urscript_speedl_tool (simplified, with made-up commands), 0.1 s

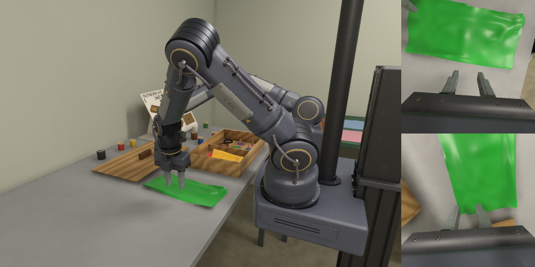R -127 463 1020, -1 100 -2, -63 -2 -78, 33. L -83 437 829, 7 98 16, 90 1 -44, 40. Base. Camera 510, 0 30 95, 100 -1 0

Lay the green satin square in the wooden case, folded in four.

right: speedl(in_tool([0.025, -0.026, -0.027, 0.00, -0.01, 0.60]), a=5)
right: rq_move(177)
left: speedl(in_tool([0.000, 0.000, 0.000, 0.00, 0.00, 0.00]), a=5)
left: rq_move(163)
set_base([0.000, 0.000, 0.00])
